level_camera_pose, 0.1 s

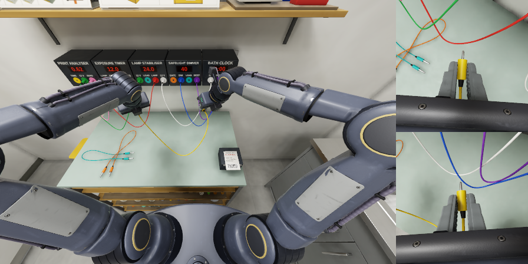R 23 388 472, -37 82 44, 87 13 48, 12. L -278 401 463, -28 83 48, 86 0 51, 12. Base. Head 0 50. Camera 740, 0 77 64, 100 0 0
R506597368463582544587513548012 L430600366472583548586500551012 B500500500 E500500

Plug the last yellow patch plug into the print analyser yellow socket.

R506593373468582548592515536000 L431594371480583552593500536000
